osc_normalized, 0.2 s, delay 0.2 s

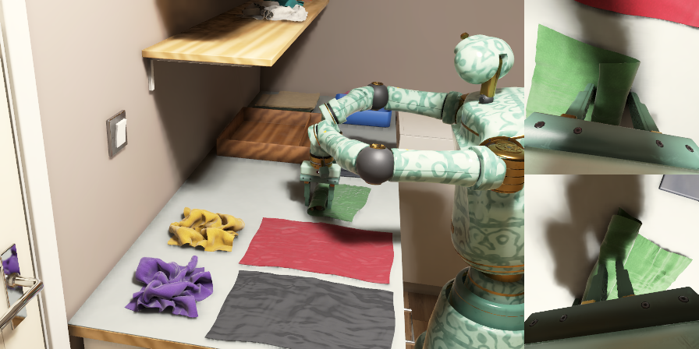R 549 -53 44, 1 0 -100, -86 -51 -1, 15. L 561 73 15, -1 1 -100, 100 -5 -1, 56. Base. Camera 466 1579 740, 16 -91 -39, -98 -19 3

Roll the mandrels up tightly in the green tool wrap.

[0.000, 0.000, 0.000, 0.000, 0.000, 0.000, 0.68, 0.000, 0.000, 0.000, 0.000, 0.000, 0.000, -0.01, 0.000, 0.000, 0.000]
